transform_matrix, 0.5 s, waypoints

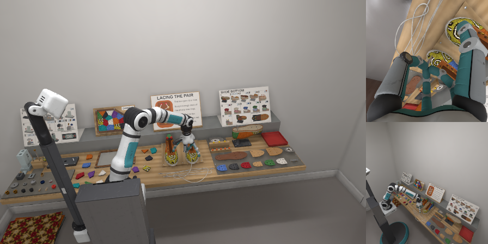R 443 -392 182, 9 0 -100, 91 -40 8, 0, tips 0 -9 134, 90 -29 145, 7 7 133, -3 2 135, -89 -29 145. Base. Camera -833 -279 1203, 85 -6 -53, -10 -99 -5
matrix: 0.395 0.915 0.087 0.443 0.918 -0.397 0.004 -0.392 0.038 0.078 -0.996 0.182; gripper: 0.000; thumb: 0.000 -0.009 0.134; index: 0.090 -0.029 0.145; middle: 0.007 0.007 0.133; ring: -0.003 0.002 0.135; little: -0.089 -0.029 0.145
base: 0.000 0.000 0.000

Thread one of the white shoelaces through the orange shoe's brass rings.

matrix: 0.395 0.915 0.087 0.443 0.918 -0.397 0.002 -0.392 0.037 0.079 -0.996 0.196; thumb: 0.000 -0.004 0.130; index: 0.090 -0.029 0.144; middle: 0.003 0.004 0.130; ring: 0.000 0.000 0.132; little: -0.090 -0.029 0.145
